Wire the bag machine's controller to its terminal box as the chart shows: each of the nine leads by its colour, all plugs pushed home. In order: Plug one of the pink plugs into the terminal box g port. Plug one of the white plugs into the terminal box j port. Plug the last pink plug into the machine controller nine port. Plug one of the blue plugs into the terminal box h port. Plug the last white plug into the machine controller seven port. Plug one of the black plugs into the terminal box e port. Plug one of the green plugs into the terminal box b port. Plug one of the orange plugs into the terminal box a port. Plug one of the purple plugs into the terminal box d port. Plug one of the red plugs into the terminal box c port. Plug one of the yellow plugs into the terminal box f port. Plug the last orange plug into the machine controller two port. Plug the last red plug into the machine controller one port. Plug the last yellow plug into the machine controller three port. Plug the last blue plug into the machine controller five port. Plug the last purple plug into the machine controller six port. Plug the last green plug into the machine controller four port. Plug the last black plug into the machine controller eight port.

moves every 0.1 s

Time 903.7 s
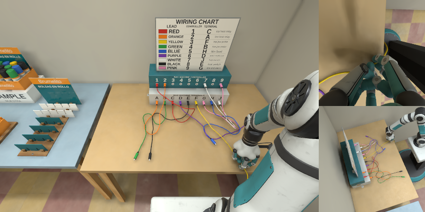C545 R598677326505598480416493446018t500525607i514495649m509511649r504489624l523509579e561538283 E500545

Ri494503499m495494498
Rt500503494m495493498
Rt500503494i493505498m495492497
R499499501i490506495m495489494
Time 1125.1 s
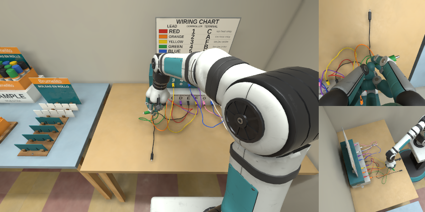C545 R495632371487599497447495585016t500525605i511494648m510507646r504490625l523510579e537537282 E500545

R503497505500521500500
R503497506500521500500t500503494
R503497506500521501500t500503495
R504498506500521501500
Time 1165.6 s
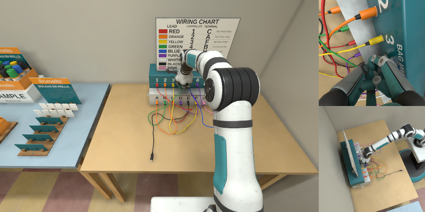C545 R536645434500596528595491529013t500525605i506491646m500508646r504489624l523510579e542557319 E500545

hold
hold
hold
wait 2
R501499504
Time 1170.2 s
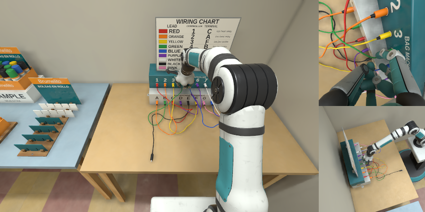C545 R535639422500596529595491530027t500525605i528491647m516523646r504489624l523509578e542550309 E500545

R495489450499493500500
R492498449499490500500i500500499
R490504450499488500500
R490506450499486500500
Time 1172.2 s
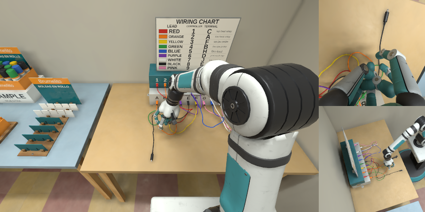C545 R505654368479597490430493571027t500525606i527491646m516523646r504489624l523509578e539539289 E500545

R483507490500465500500
R482508489501465500500
R481509487501466500500
R480509484501467499500
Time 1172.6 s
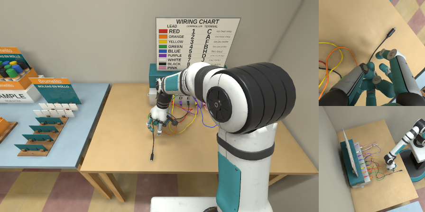C545 R497659362488598481404493526027t500525606i527491646m516523646r504489624l523509578e534541293 E500545

R479510479501469500500
R478510474501472500500
R479510473501477500500
R482508475500481500500
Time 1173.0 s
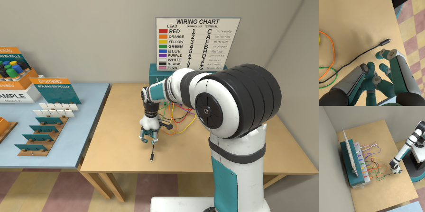C545 R488663352496598480401493486027t500525606i527491646m516523646r504489624l523509578e529542292 E500545

R487507479500486500500
R491504486500491500500
R496501492500495500500
hold
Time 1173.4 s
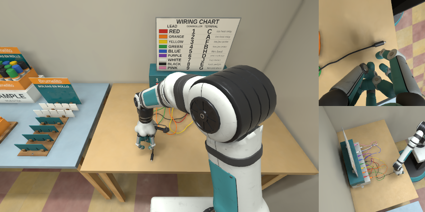C545 R484665347500598479404494474027t500525607i527491646m516523646r504489624l524509578e527542291 E500545

hold
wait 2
Ri494502501m496494500
hold
Ri494502501
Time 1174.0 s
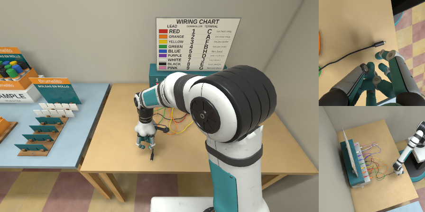C545 R484665347499598479404494474025t500525606i524492647m514520647r504489624l523509578e527542291 E500545

Ri494502500m496495500
Ri494502500m496495500
Ri494502500m496495500
Ri493502500m496494500
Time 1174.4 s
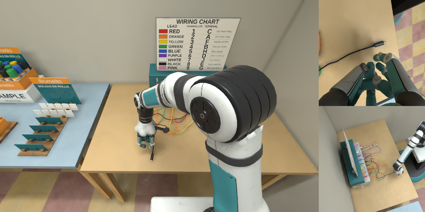C545 R484665347499598479404494474020t500525607i518494648m510514647r504489624l524509578e527542291 E500545

Ri494502499
Ri495502499
hold
hold
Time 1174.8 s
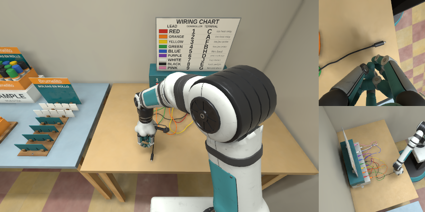C545 R484665347499598479404494474017t500525606i512496647m507510647r504489624l523509578e527542291 E500545

Ri506498500m504505500
hold
Ri506498500m504505500
Rt500503494i506498500m504505500
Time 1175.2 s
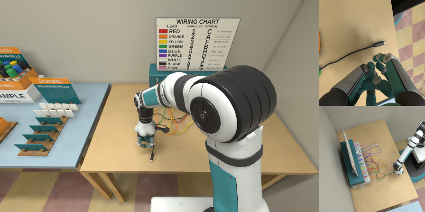C545 R484665347499598479404494474020t500525605i517494647m511515647r504490624l523510579e527542291 E500545

Rt500503494i506498500m504505500
Ri506498500m504505499
Rt500503494i507498500m504506500
Rt500503494
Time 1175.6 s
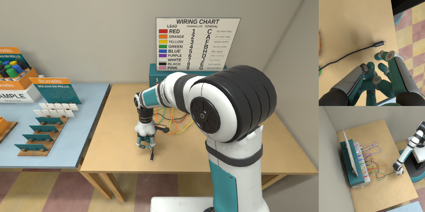C545 R484665347499598479404494474025t500525605i524492647m515521646r504489624l524509579e527542291 E500545

Rt500503495i504499500
hold
hold
R507507497497502501500
R513516495494503501500
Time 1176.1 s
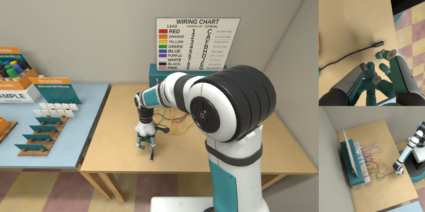C545 R485666347499597478403493475027t500525607i527491647m516523647r504489624l524509578e527542292 E500545

R516520495493504501500
R515520494493504501500
R510519495495502500500t500503494
R505515496
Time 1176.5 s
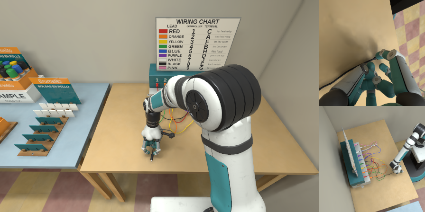C545 R491675344496595468402490481027t500525605i527491647m516523647r504489624l523509578e526545298 E500545

R501509496500500500500t500503494
R500504496
R500501496t500503494
R501500496
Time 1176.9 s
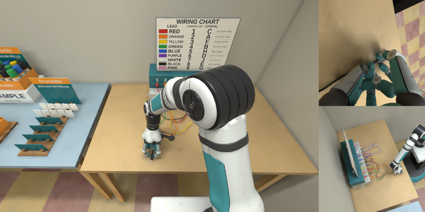C545 R491678343497595468402490481027t500524607i527491647m516523647r504489624l524509578e525546299 E500545

R501499497
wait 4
R501500499
hold
hold
hold
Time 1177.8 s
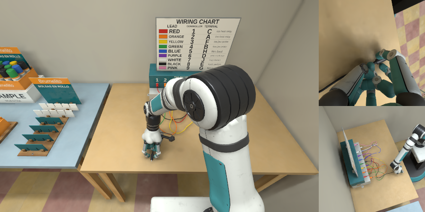C545 R491679342497595468402490481027t500524607i527491647m516523647r504489624l524509578e525546299 E500545

Ri494502501m496495500
Rm496495501
Rm496495501
Rm496495500
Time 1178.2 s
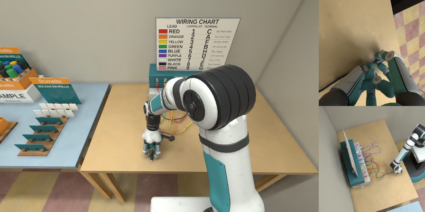C545 R491678342497595468402490481024t500525605i525492649m514519648r504489624l523509578e525546299 E500545

Rm496494500
hold
Rm496495500
Rm495495500
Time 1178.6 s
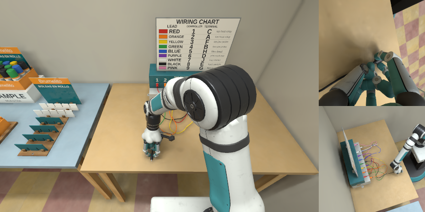C545 R491678343496595468402489481023t500525606i523492648m513517649r504489624l523509578e525546299 E500545

hold
R502503499m494496500
hold
Rm493497499
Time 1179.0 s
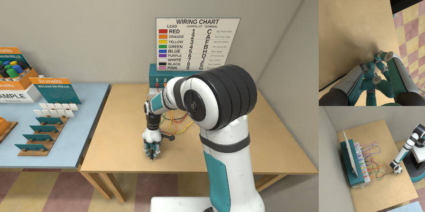C545 R491677343496594467402489481022t500524606i522492648m512516651r504489624l523509578e526546299 E500545

Rm493496499
R502504499m492495498
R502503499
R502501499i498502499m493496498
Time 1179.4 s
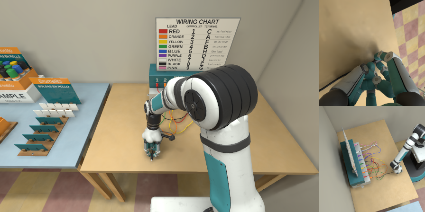C545 R491677343496594467402489481022t500525605i522492648m511516652r504489624l523509578e526546299 E500545

R501497499
R501492499i497502499m494495498
R501487499i497501500m496497498
R501488499i497501500
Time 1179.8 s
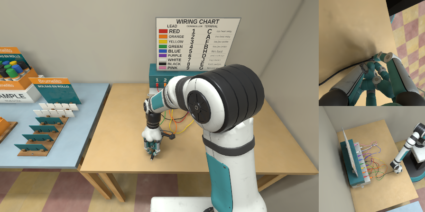C545 R491673342496595468402490481017t500524607i520494648m504512650r504489624l524509578e527544297 E500545

R501492499
R501496499
hold
hold
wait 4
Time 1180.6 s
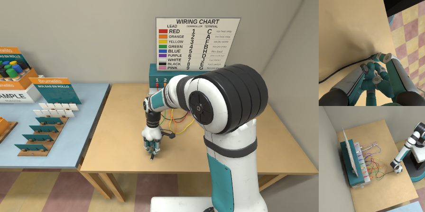C545 R491672342497595468402490481016t500525604i518494648m503512649r504490624l523510579e527544295 E500545

Rt500503494i506498500m506504501
Rt500503494m507503501
Ri506498500m507503501
Rt500503494i506498499m506504500
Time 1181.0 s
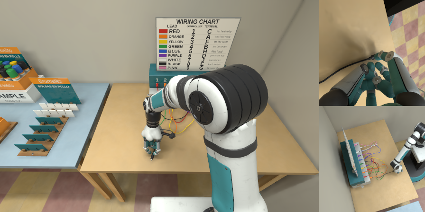C545 R491672342497595468402490481020t500525605i523492647m510515650r504489624l524510579e527544296 E500545

Rt500503494m505505500
Rt500503495m504505500
Rm504505500
Rm504505499
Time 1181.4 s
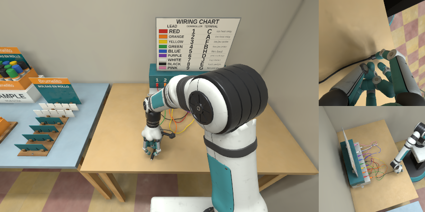C545 R491672342497595468402490481025t500525607i527491646m514520649r504489624l524509578e527544296 E500545

Rm504505499
Rm503505499
Rm501502498
Rm500500498
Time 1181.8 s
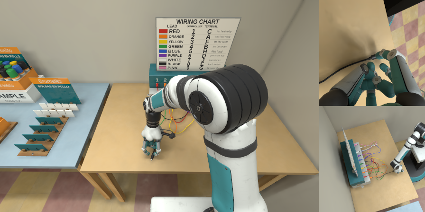C545 R491672342497595468402490481028t500525605i527491646m517524648r504489624l523509579e527544295 E500545

R501499500500501500500
R504503504500507500500
R506507507500512500500
R505511505500509501500
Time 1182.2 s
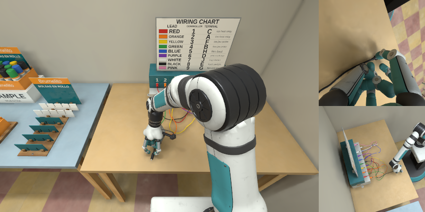C545 R492675344493595468401490492027t500525606i527491646m517523647r504489624l523509578e528544297 E500545

R503512501500504501500
R501508497
R500504496
R500501495
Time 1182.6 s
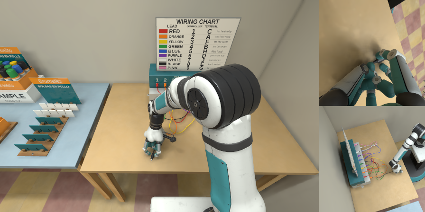C545 R492678344492595468401489494027t500525605i527491646m517523647r504489624l523509579e527546299 E500545

R500500496
R500499497
hold
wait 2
R502500498
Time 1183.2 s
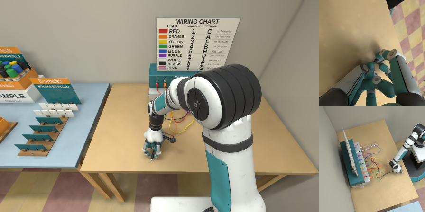C545 R492678343492595468401489494027t500525607i527491646m517523647r504489624l524509578e527545299 E500545

R503500498
hold
hold
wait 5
R501500499
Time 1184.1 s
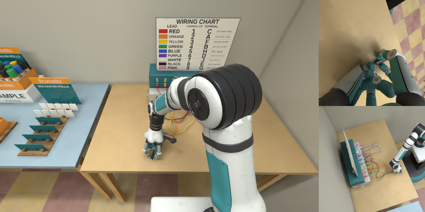C545 R493678343492595468401489494027t500525607i527491646m517523647r504489624l524509578e527545299 E500545

hold
hold
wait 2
Ri494502501m496495500
Rm496495501
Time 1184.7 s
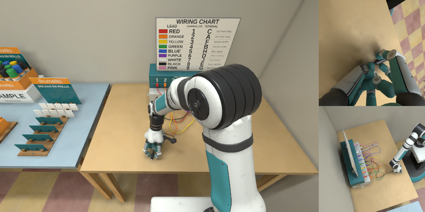C545 R493679343492594468401489494026t500525606i526491647m515522647r504489624l523509578e527545299 E500545

Ri494502501m496495501
Ri494502500m496494500
Ri494503500m496494500
Ri494503500
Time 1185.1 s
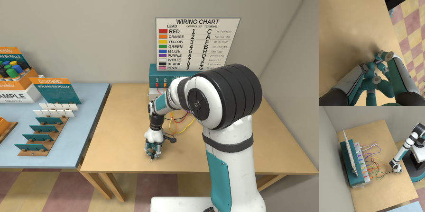C545 R493678343492594468401489494023t500524607i524492649m513517648r504489624l524509578e527545299 E500545

Rm497494500
Ri494504500m497494500
hold
Ri494505500
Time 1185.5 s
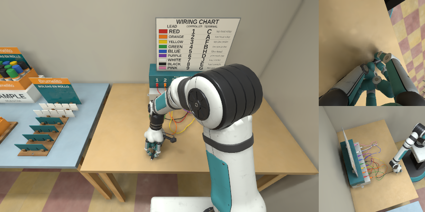C545 R492678343492594468401489494022t500525605i523492651m512516650r504489624l523509578e527545299 E500545

R501504499m496494499
hold
Ri489504496m494491496
Rm493490495
R501504499i489505496
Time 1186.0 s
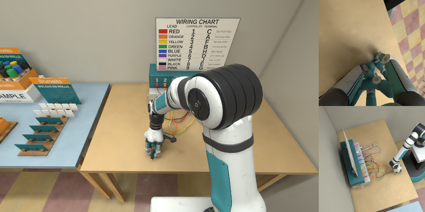C545 R492677343492594467401489494021t500525607i521492652m510515651r504489624l524509578e527545299 E500545

R501501500m495491496
R501497500
R501492500i492505497m500494498
R501488499m503495499
